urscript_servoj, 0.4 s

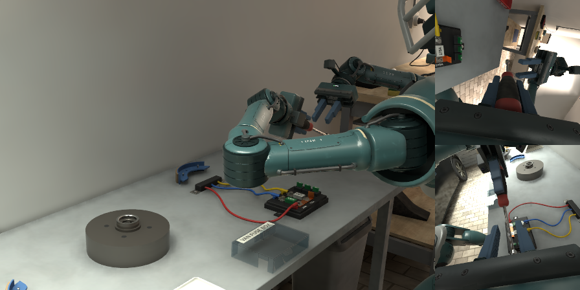R joints 75 60 -66 115 -53 59 -43, 400 -90 236, -4 85 -53, 100 2 -5, 30. L joints 82 53 -78 118 -55 41 48, 396 15 240, -1 -91 -42, -2 -42 91, 29. Torso joints 340. Base. Camera -339 1278 652, 60 -74 -31, -77 -64 2
servoj([1.3075, 1.0444, -1.1481, 2.0022, -0.9224, 1.0321, -0.7563]) # right
rq_move(186) # right
servoj([1.4258, 0.9210, -1.3586, 2.0595, -0.9532, 0.7110, 0.8333]) # left
rq_move(188) # left
set_torso([0.340])
set_base([0.000, 0.000, 0.0000])

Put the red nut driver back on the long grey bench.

servoj([1.2945, 0.9701, -1.1983, 2.0099, -0.9880, 0.9653, -0.7084]) # right
servoj([1.4230, 0.9217, -1.3578, 2.0599, -0.9520, 0.7092, 0.8296]) # left
rq_move(255) # left
set_base([0.000, 0.000, -0.0003])
